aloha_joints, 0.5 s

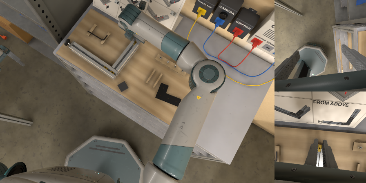R joints 95 23 -98 83 -95 83 -92, 720 -118 900, 16 -7 -98, -46 -89 -1, 14. L joints 90 64 -62 131 -71 111 -45, 422 332 1040, 0 0 -100, 91 -42 0, 128. Torso joints 639. Base. Camera 240 -182 1867, 24 2 -97, 15 -99 1
[1.573, 1.118, -1.081, 2.280, -1.235, 1.937, -0.785, 1.00, 1.664, 0.395, -1.718, 1.448, -1.652, 1.450, -1.606, 0.11, 0.639, 0.000, 0.000, 0.000]

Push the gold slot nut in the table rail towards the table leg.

[1.574, 1.118, -1.081, 2.281, -1.235, 1.937, -0.783, 1.00, 1.660, 0.417, -1.709, 1.449, -1.628, 1.422, -1.634, 0.23, 0.639, 0.000, 0.000, 0.000]
